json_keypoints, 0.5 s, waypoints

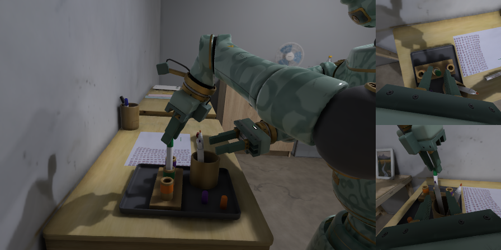R 516 176 122, 84 49 -21, 53 -83 17, 36. L 617 246 157, 43 -7 -90, -16 -99 0, 29. Base. Camera 454 729 358, 23 -92 -32, -96 -27 6
{"right": {"points": [414.3, 116.4, 146.6, 500.8, 198.8, 116.7, 530.5, 152.2, 126.4]}, "left": {"points": [564.9, 254.6, 264.3, 613.0, 222.6, 156.4, 620.9, 270.4, 156.6]}, "base": [0.0, 0.0, 0.000]}

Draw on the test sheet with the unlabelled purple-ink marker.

{"right": {"points": [446.6, 135.3, 127.1, 532.8, 218.3, 97.9, 562.5, 171.5, 106.1]}, "left": {"points": [564.8, 254.9, 328.1, 613.0, 222.9, 220.2, 620.9, 270.8, 220.5]}}
